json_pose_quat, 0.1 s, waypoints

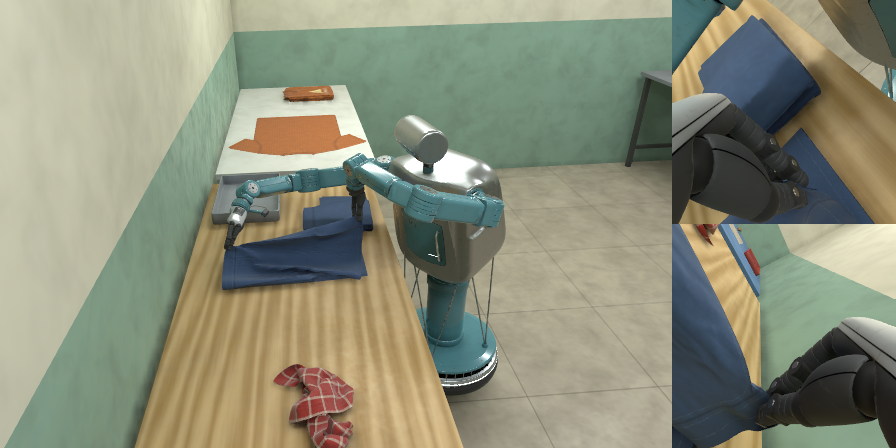R 812 -298 96, 55 12 -82, 53 71 46, 0, tips 19 41 126, 22 53 127, 8 49 126. L 400 -100 140, 14 20 -97, 55 80 24, 0, tips 14 -39 125, 22 -49 125, 3 -48 124. Base. Camera 1543 1199 1018, -55 -69 -46, -77 63 -2
{"right": {"position": [0.812, -0.298, 0.096], "rotation": [0.249, 0.342, 0.892, 0.161], "gripper": 0.000, "thumb": [0.019, 0.041, 0.126], "index": [0.022, 0.053, 0.127], "middle": [0.008, 0.049, 0.126]}, "left": {"position": [0.400, -0.100, 0.140], "rotation": [0.037, 0.296, 0.947, 0.115], "gripper": 0.000, "thumb": [0.014, -0.039, 0.125], "index": [0.022, -0.049, 0.125], "middle": [0.003, -0.048, 0.124]}, "base": [0.000, 0.000, 0.000]}

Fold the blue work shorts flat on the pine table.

{"right": {"position": [0.808, -0.305, 0.081], "rotation": [0.254, 0.341, 0.887, 0.179], "thumb": [0.019, 0.078, 0.109], "index": [0.019, 0.030, 0.115], "middle": [0.005, 0.038, 0.119]}, "left": {"position": [0.389, -0.114, 0.114], "rotation": [0.037, 0.296, 0.948, 0.112], "thumb": [0.019, -0.070, 0.109], "index": [0.018, -0.029, 0.114], "middle": [0.005, -0.040, 0.119]}, "base": [0.000, -0.001, 0.000]}
